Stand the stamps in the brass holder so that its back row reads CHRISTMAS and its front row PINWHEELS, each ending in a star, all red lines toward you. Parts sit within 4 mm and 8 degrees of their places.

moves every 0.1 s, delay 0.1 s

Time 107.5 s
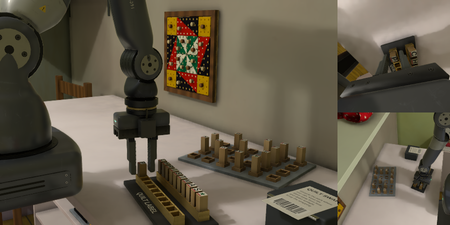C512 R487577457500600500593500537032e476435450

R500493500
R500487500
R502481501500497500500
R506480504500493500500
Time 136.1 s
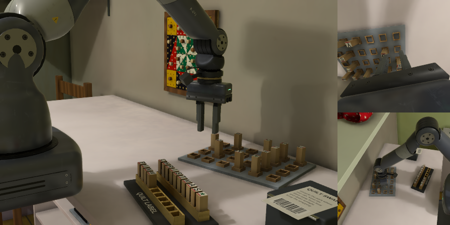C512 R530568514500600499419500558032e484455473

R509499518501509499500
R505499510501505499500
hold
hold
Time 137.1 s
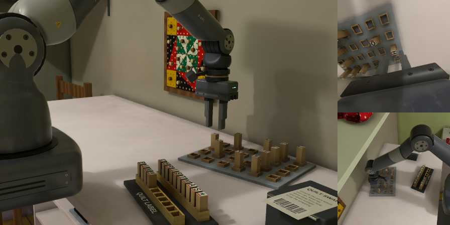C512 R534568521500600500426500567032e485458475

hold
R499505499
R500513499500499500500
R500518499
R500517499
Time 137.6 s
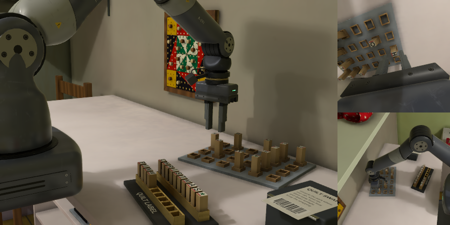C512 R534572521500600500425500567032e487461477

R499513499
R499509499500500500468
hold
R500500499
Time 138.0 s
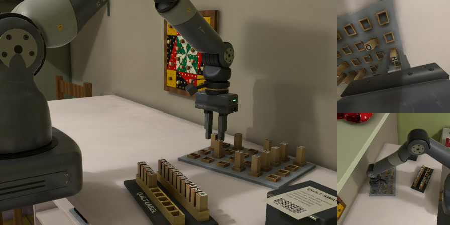C512 R534578521500600500425500567022e488464478

hold
R500498499
R500494499
R500487499
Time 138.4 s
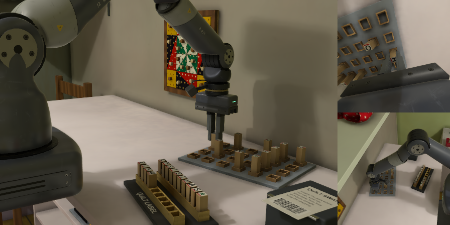C512 R534577521500600500425500567015e488463477

R499478499
R499472498
R498470495500503500500
R496473490500507500500
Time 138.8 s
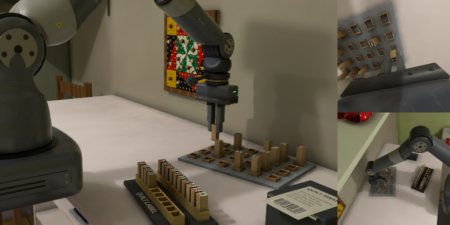C512 R534566521500600500427500568015e485457474

R491482481500514500500
R487491471500521500500
R482496461500528500500
R478498453500532501500
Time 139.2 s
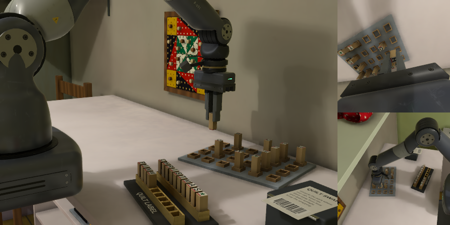C512 R530561512500600500445500583015e481447467

R476499448500534501500
R475499447500535500500
R475499447500534500500
R475499446499535500500
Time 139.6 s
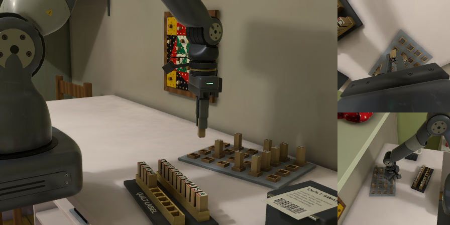C512 R518561487500600501499499600015e476437456

R476500446499535500500
R476501447500534500500
R475502446500535501500
R475502447500534501500
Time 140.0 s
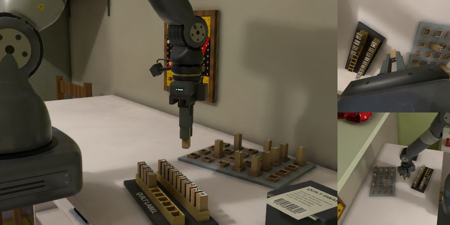C512 R508562464500600501550499587015e471430444

R476503448499534500500
R477503451499534500500
R481503459499530500500
R485503467500524500500
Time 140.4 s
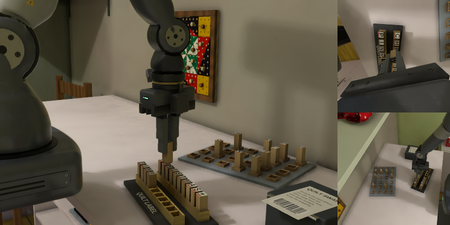C512 R499563446500600501582500557015e468426434

R490503478500517500500
R494502487499510500500
R497500494499504500500
hold
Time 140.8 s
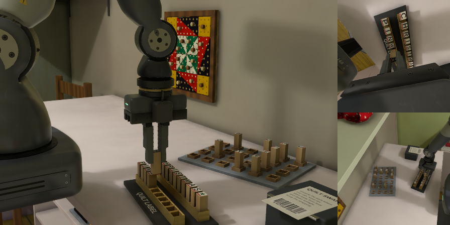C512 R495564437500600500593500537015e468426431

hold
hold
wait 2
R501501500
hold
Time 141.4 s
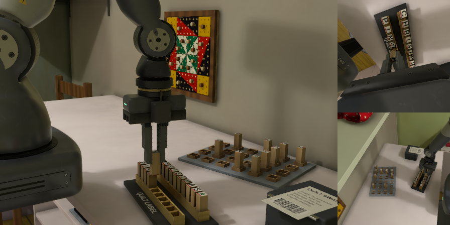C512 R495564437500600500593500537015e468426431

R500500500
hold
hold
R500506500
R500513501
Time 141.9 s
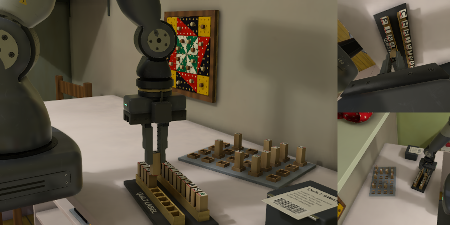C512 R495565437500600500593500538015e469427431

R500517501
R500517500
R500514499
R500510499
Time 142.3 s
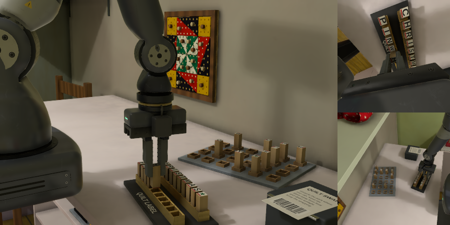C512 R495572437500600500593500538015e478431434

R500508500
R499508500
R499508500
R500507500
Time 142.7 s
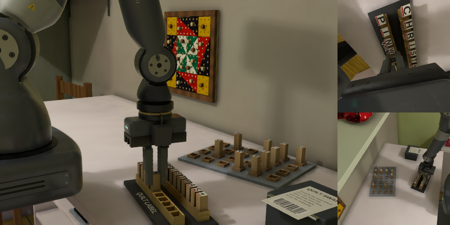C512 R495576437500600500593500537015e482434435

R500504500
hold
hold
R499500499500500500517
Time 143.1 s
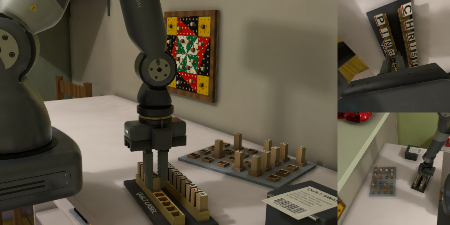C512 R495577438500600500593500537016e483435435

hold
hold
hold
R500496500
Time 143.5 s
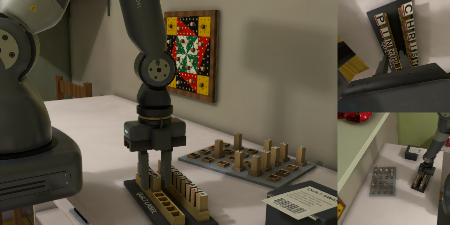C512 R495577437500600500593500537032e483435435

R500490500
R502484501500499500500
R505479503500497500500
R513482507500492500500
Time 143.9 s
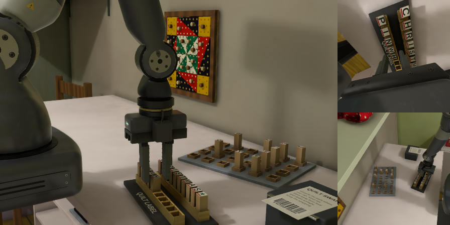C512 R496571438500600500592500539032e476430434

R522489513500485500500
R534495520500478500500
R543499526500472500500
R551500531500469500500
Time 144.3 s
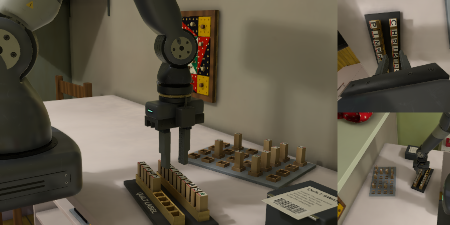C512 R510568446500600500575500566032e478432437

R554500533500468500500
R556500534500467500500
R556500533501468500500
R557500534501467500500
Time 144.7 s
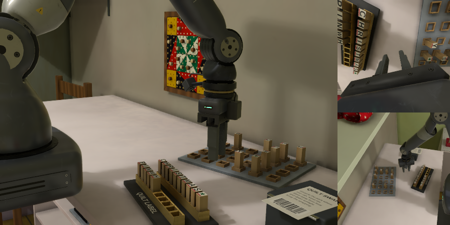C512 R537568463499600500531500595032e488441444

R556500534500468500500
R558500535500467499500
R557500534501467499500
R555500533501468499500
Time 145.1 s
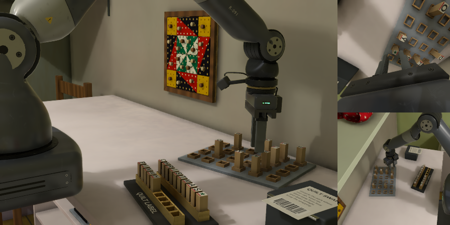C512 R561568478499600500482500598032e499456451

R554500532501469499500
R548500529501470499500
R541500524501474499500
R530499518500481499500
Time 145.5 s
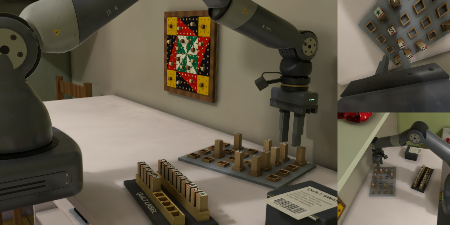C512 R581569489499600500444499583032e509476457

R519499511500488499500
R510498506501493499500
hold
R501499499
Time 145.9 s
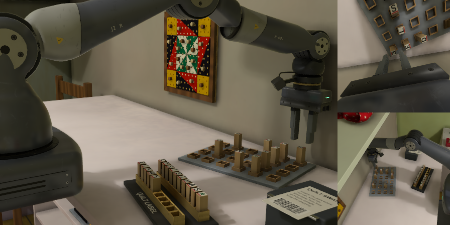C512 R584569492499600500437499577032e511484459

hold
hold
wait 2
R498498499
hold
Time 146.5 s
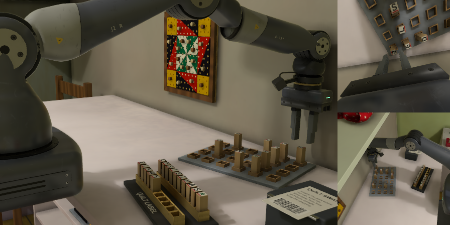C512 R584568491500600500437499578032e511484459

hold
hold
R499506499500499500500
R498512499500498500500
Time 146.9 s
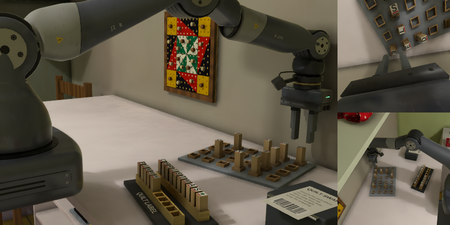C512 R584569491500600500436499577032e511484459

R499516499
R499517500
R499515500
R499509500500500500468
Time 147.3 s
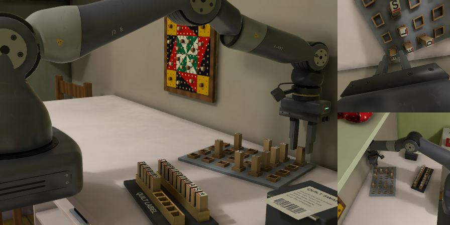C512 R584577491499600500436499576032e512488459

R500503499
hold
hold
hold
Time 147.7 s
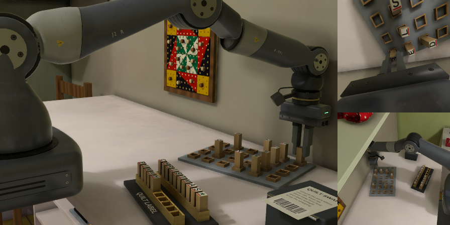C512 R584578491499600500436499576015e512489459

hold
R499499500500499500500
R499499500500492500500
R499498499500487500500
R499493499500490500500
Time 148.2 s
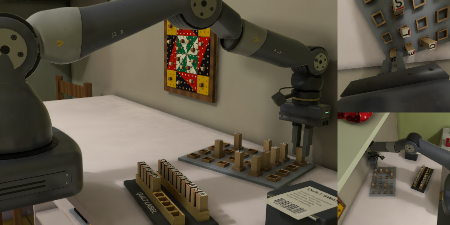C512 R584577491499600500427499568015e512489460

R499486499
R499478500
R499471499500501500500
R495470496500504500500
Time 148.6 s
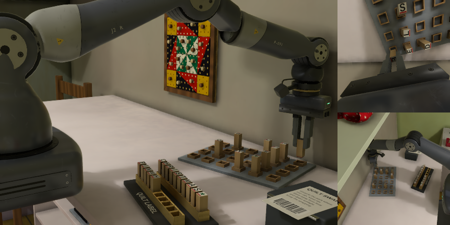C512 R584569491499600500426500567015e511484459

R490474492500507500500
R481483486500514500500
R471491480500521500500
R460496473500528500500
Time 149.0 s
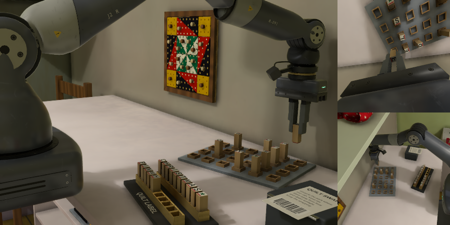C512 R576562486500600500441500581015e506468456

R452498468500532500500
R446499463500534500500
R445499462500534501500
R444500462500535501500
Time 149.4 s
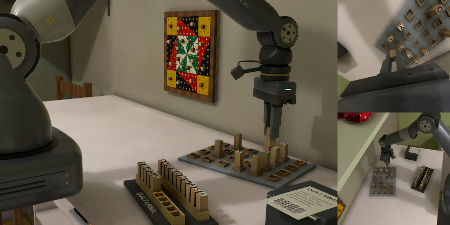C512 R555561471501600501486499599015e494448448

R444500462500535501500
R443500461500535501500
R443500461500535501500
R444502462499534501500
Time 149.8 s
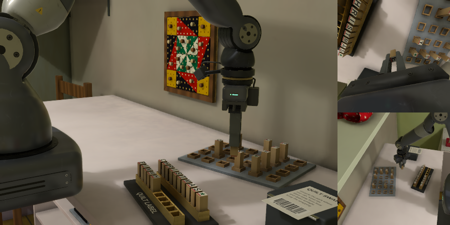C512 R531561455501600501538499593015e483436439

R444503462499535501500
R446503463500535501500
R449503465500534501500
R458503471500529501500
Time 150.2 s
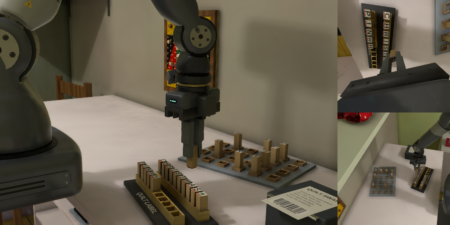C512 R508563440500600501579499562015e473428432

R466503477500524501500
R477503485499517500500
R486501491499510500500
R493500496500504500500
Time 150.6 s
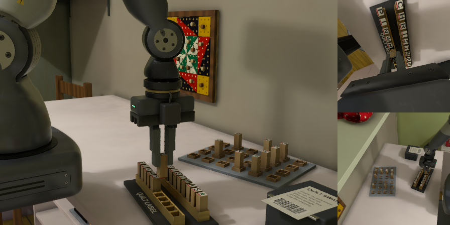C512 R498564432500600500592500538015e469426428

R498500498
hold
hold
hold
hold
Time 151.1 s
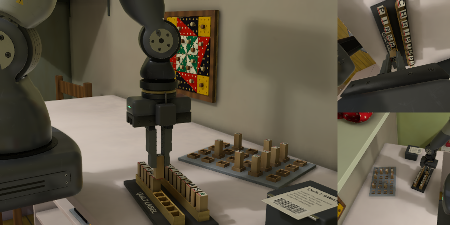C512 R497564432500600501593500538015e469426428

R500500500
R501501500
hold
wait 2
R500506500500501500500
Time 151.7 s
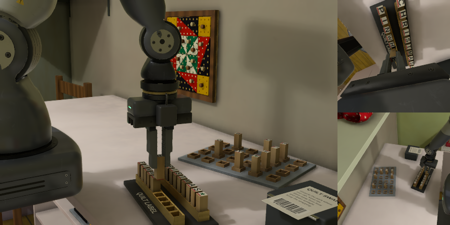C512 R497565432500600501593500538015e469426428

R500513499
R501517499
R500517500
R499513500
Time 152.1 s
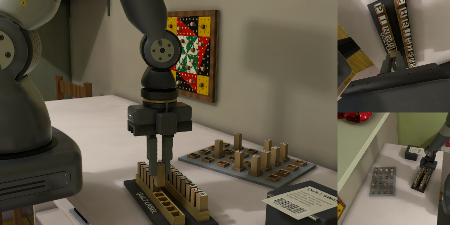C512 R498570432500600501593500537015e477431429

R499509500
R500508500
R500509500
R500508500
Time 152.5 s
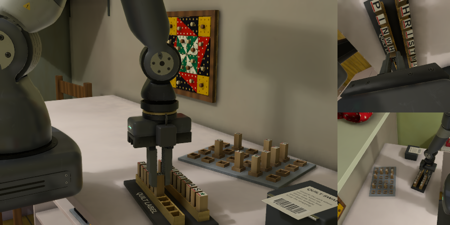C512 R498575432500600501593500537015e482434430

R500507499
R500504499
hold
R499501500
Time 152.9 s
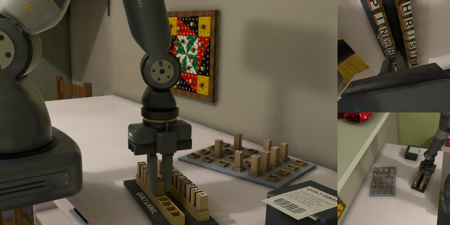C512 R498577432500600501593500537015e484435430

hold
R500500500
hold
hold
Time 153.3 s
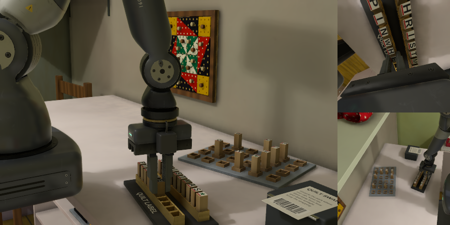C512 R498577432500600501593500537015e484435430

hold
R500500499500500500517
hold
hold
hold
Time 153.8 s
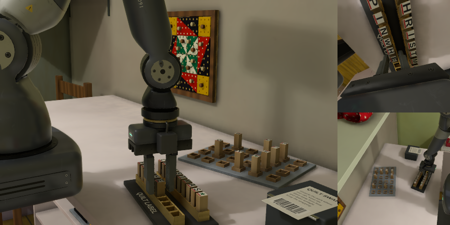C512 R498577432500600501593500537032e484435430

R499499500
R499495500
R499489500
R502483502500498500500
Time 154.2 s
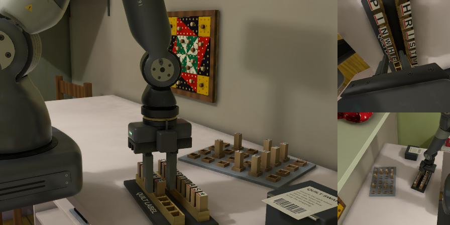C512 R497574432500600501593500537032e482433430

R506479505500495500500
R514483512500488500500
R522491519500481500500
R532497527500475500500
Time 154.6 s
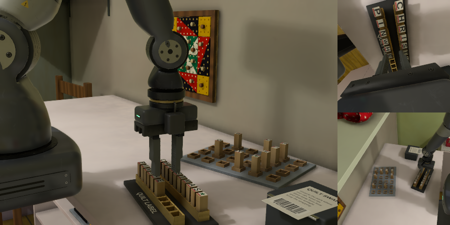C512 R505568438500600500583500556032e476430432

R540499534500469500500
R546500539500466500500
R548500541500466500500
R549500542501466500500
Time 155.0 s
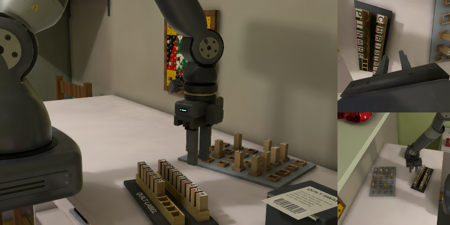C512 R525568456499600500545501589032e483436440

R549500542501465500500
R549500542501465500500
R550500543500464499500
R549500542500465499500
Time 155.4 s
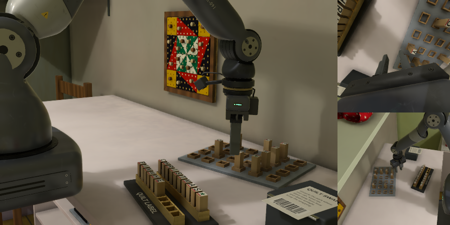C512 R544568472499600500500500600032e492447450

R549500542501465499500
R549500541501465500500
R547499540501466500500
R540499534501470499500
